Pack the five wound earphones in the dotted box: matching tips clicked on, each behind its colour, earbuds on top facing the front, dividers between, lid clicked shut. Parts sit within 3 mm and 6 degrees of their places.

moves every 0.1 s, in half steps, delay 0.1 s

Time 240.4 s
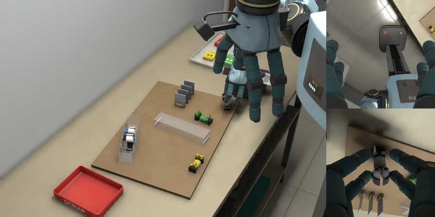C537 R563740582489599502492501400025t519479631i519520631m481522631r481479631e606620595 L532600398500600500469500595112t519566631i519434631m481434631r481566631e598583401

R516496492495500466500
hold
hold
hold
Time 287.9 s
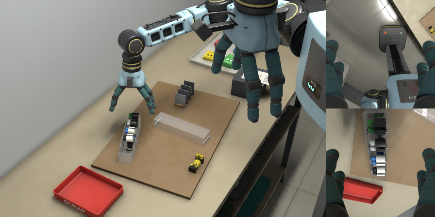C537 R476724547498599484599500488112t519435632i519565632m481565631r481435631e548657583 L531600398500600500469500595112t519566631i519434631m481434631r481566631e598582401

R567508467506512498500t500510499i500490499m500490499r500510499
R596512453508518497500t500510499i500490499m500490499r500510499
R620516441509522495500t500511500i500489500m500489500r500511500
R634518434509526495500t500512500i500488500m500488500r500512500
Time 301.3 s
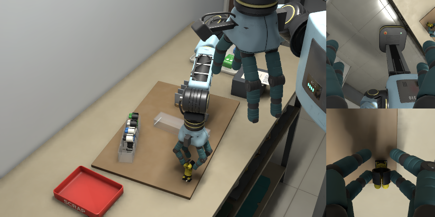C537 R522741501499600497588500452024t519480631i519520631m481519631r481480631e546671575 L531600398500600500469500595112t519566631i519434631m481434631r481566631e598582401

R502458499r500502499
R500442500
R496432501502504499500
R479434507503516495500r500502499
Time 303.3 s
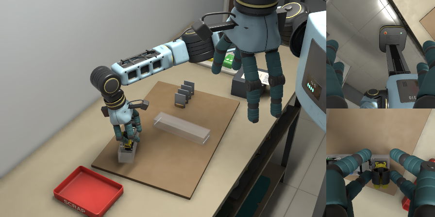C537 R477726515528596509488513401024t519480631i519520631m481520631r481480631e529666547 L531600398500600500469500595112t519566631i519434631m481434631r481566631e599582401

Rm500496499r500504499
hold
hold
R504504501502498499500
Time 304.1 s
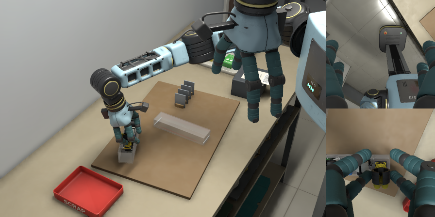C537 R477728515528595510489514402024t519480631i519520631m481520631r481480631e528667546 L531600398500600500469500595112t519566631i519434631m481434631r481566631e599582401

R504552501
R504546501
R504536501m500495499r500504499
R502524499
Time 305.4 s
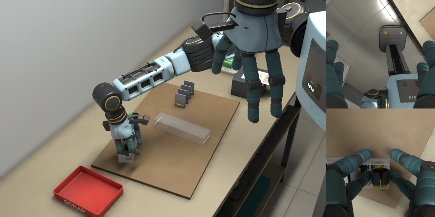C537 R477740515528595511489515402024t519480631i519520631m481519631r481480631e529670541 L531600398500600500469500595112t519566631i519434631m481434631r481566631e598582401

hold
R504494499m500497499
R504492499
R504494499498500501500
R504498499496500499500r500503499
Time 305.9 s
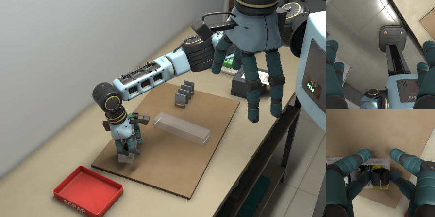C537 R477739515528595511489515402024t519480631i519520631m481519631r481481631e529670542 L531600398500600500469500595112t519566631i519434631m481434631r481566631e599582401

R504502501
R503504501
R503504501498498501500m500498499
hold
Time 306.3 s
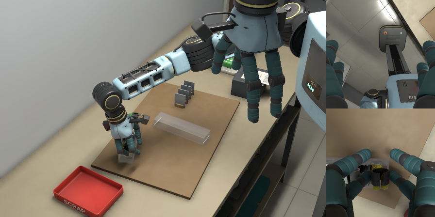C537 R477739515528596509489513401024t519480631i519520631m481519631r481480631e529671542 L531600398500600500469500595112t519566631i519434631m481434631r481566631e599582401

R504500499
R504498499500500500500
Rr500502499
Rm500498500
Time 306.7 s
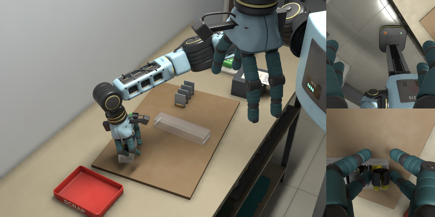C537 R477740515528596509490512401024t519480631i519520631m481520631r481481631e529671542 L531600398500600500469500595112t519566631i519434631m481434631r481566631e599582401

hold
Rt500502499i500498499r500503499
R503494501t500504499i500495499m500495499r500505499
R503492501492500501500
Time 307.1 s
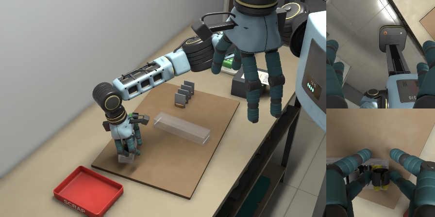C537 R477740515528596509489512401024t519480631i519520631m481520631r481481631e529671542 L531600398500600500469500595112t519566631i519434631m481434631r481566631e598582401

R503494503478502503500i500496499
R503498503468502504500t500498501i500501501m500499500r500500501e511502547
R504502505472502503500m500498500
R503506503r500501500
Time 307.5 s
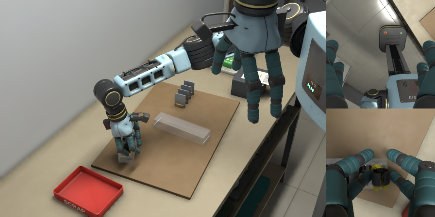C537 R477739514527596501489504401017t519484630i519516630m481520631r481481631e530671546 L531600398500600500469500595112t519566631i519434631m481434631r481566631e599582401

R503504501492502501500
Ri500501500
Rr500502499
Rm500498499r500503499
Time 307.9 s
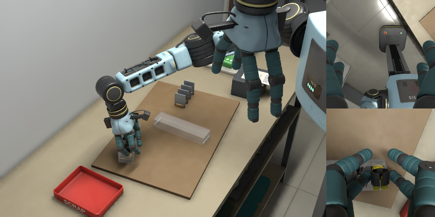C537 R477740515526596493488496401020t519481631i519518631m481519631r481480632e531671549 L531600398500600500469500595112t519566631i519434631m481434631r481566631e598583401

hold
Rm500498499
Rt500495500i500505500m500503500r500498499
Rm500504500r500497499
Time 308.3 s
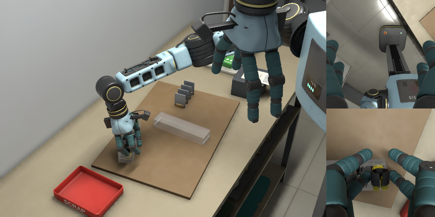C537 R477740515526596493488496401021t519481631i519518631m481519631r481480631e531671549 L531600398500600500469500595112t519566631i519434631m481434631r481566631e598583401

Rm500504500r500496499
Rr500497500
hold
hold
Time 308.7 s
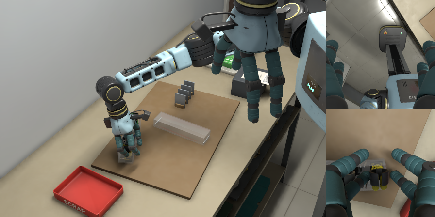C537 R477740515526596493488496401030t519477631i519523631m481523631r481477630e531671549 L531600398500600500469500595112t519566631i519434631m481434631r481566631e598583401

hold
hold
R504498501
hold
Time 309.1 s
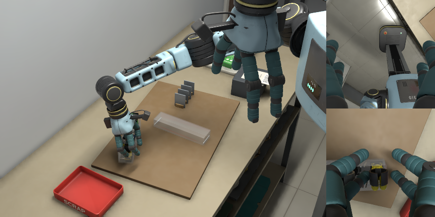C537 R477740515526596493488496401031t519476631i519523631m481523631r481477631e531671549 L531600398500600500469500595112t519566631i519434631m481434631r481566631e598583401

hold
hold
hold
R504494499
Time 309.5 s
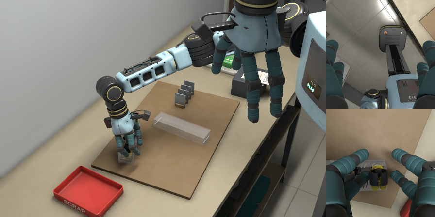C537 R477740515526596493488496401031t519476631i519523631m481523631r481477631e531671549 L531600398500600500469500595112t519566631i519434631m481434631r481566631e598583401

R504486499
R504472499
R503458501
R501446502504508501500
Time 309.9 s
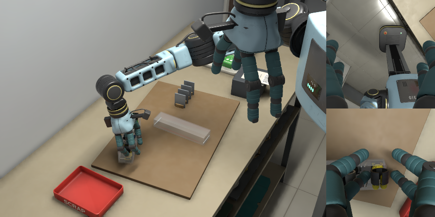C537 R477739515526596493488496401031t519476631i519523631m481523631r481477631e531671550 L531600398500600500469500595112t519566631i519434631m481434631r481566631e598583401

R501444502509520501500
R497454503516542503500
R494468506523562507500
R492480507528578509500
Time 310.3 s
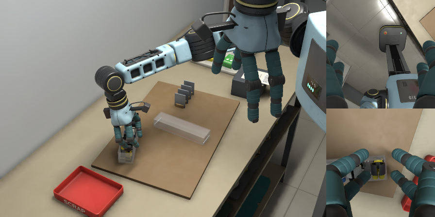C537 R476731515524597494479500402031t519476631i519523631m481523631r481477631e531669553 L531600398500600500469500595112t519566631i519434631m481434631r481566631e598583401

R492488507532588513500
R494492506532592515500
R496494506530594515500
R497492503527594518500
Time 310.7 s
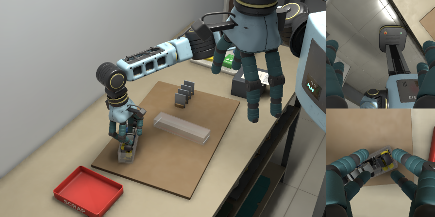C537 R474728516518598501439512422031t519476631i519523631m481523631r481477631e532668554 L531600398500600500469500595112t519566631i519434631m481434631r481566631e598583401

R496492501526594521500
R498494501523594524500e501502504
R499496498521592525500
R501504496518584523500
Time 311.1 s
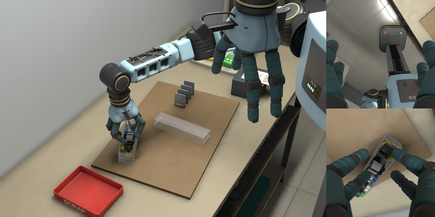C537 R473727517510599509407512465031t519476631i519523631m481523631r481477631e532669555 L531600398500600500469500595112t519566631i519434631m481434631r481566631e598583401

R501512496513572521500
R501518496509550514500
R501520497505532509500
R502514499
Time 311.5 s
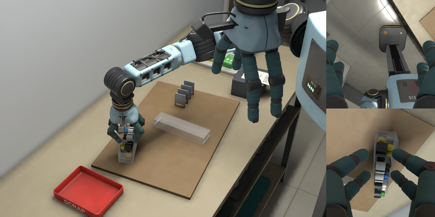C537 R473729517503599515400502506031t519476631i519523631m481523631r481477631e533671554 L531600398500600500469500595112t519566631i519434631m481434631r481566631e598583401

hold
hold
R504500499
hold
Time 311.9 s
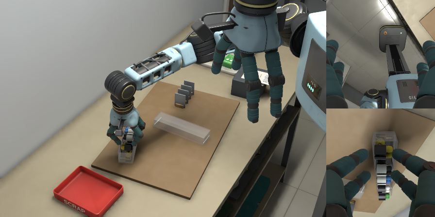C537 R473731517503599516401501513031t519476631i519523631m481523631r481477631e533672554 L531600398500600500469500595112t519566631i519434631m481434631r481566631e598583401

hold
Rt500498500i500502500m500502500r500498501
Rt500488503i500512503m500512503r500488504
Rt500476503i500528503m500528503r500473503
Rt500467500i500537500m500537500r500463500
Rt500469497i500533497m500533497r500467497
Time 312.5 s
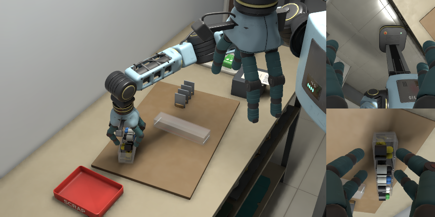C537 R473731517502599516401501512052t519465634i519533634m481533634r481467634e533672554 L531600398500600500469500595112t519566631i519434631m481434631r481566631e598583401

hold
Rt500490498
Ri500504499m500504499
hold
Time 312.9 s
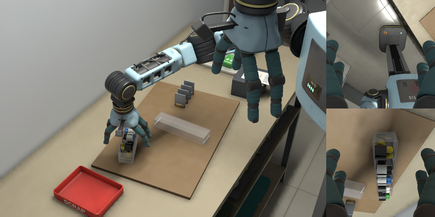C537 R473731517502599516401501512112t519435631i519565631m481565631r481435631e533672554 L531600398500600500469500595112t519566631i519434631m481434631r481566631e598583401

Rt500512500i500488500m500488500r500512500
Rr500512500
Rt500511500i500488500m500488500r500511500
Rt500510499i500489499m500489499r500510499
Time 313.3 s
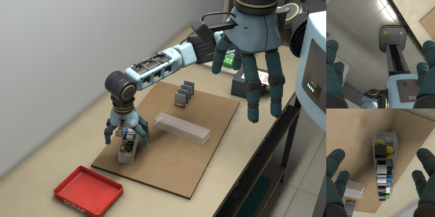C537 R473731517502599516401501512095t519445632i519556631m481556631r481444632e533672554 L531600398500600500469500595112t519566631i519434631m481434631r481566631e598583401

Rt500511499i500489499m500489499r500511500
Rt500511495i500489494m500489494r500511496
Rt500513487i500487487m500487487r500512489
Rt500516483i500483483m500483483r500515484
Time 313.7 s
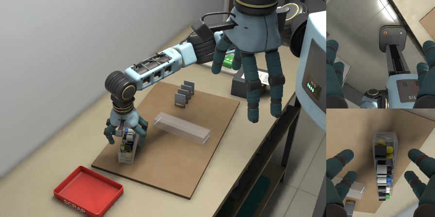C537 R473731517502599516401501512070t519458629i519543629m481543629r481456630e533672554 L531600398500600500469500595112t519566631i519434631m481434631r481566631e598583401

Rt500513485i500486485m500486485r500514484
Rt500509490i500489489m500489489r500512488
Rt500508494i500492493m500492493r500509491
Rt500507497i500492496m500492496r500508495
